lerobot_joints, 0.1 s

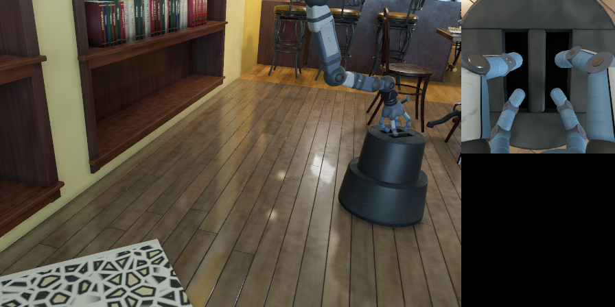R joints -86 16 73 -7 -61 135, 10 509 424, -3 47 -88, 74 -58 -33, 58, tips 0 -37 146, 38 0 146, 0 37 146, -38 0 146. Torso joints 74. Base. Camera 1432 -777 1023, -87 28 -41, 29 96 5
{"j1.pos": -86.0, "j2.pos": 16.1, "j3.pos": 73.0, "j4.pos": -7.4, "j5.pos": -61.3, "j6.pos": 134.9, "grip.pos": 39, "thumb_x.pos": 0.0, "thumb_y.pos": -37.1, "thumb_z.pos": 146.4, "index_x.pos": 38.4, "index_y.pos": 0.0, "index_z.pos": 146.1, "middle_x.pos": 0.0, "middle_y.pos": 36.8, "middle_z.pos": 146.3, "ring_x.pos": -38.4, "ring_y.pos": 0.0, "ring_z.pos": 146.1, "t1.pos": 73.8, "forward.pos": 0.0, "left.pos": 0.0, "turn_left.pos": 0.0}

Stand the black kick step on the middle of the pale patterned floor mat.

{"j1.pos": -86.7, "j2.pos": 18.8, "j3.pos": 63.4, "j4.pos": -5.5, "j5.pos": -54.3, "j6.pos": 133.4, "grip.pos": 34, "thumb_x.pos": 0.0, "thumb_y.pos": -33.1, "thumb_z.pos": 146.4, "index_x.pos": 34.4, "index_y.pos": 0.0, "index_z.pos": 146.1, "middle_x.pos": 0.0, "middle_y.pos": 32.9, "middle_z.pos": 146.3, "ring_x.pos": -34.4, "ring_y.pos": 0.0, "ring_z.pos": 146.1, "t1.pos": 73.8, "forward.pos": 0.0, "left.pos": 0.0, "turn_left.pos": 0.0}
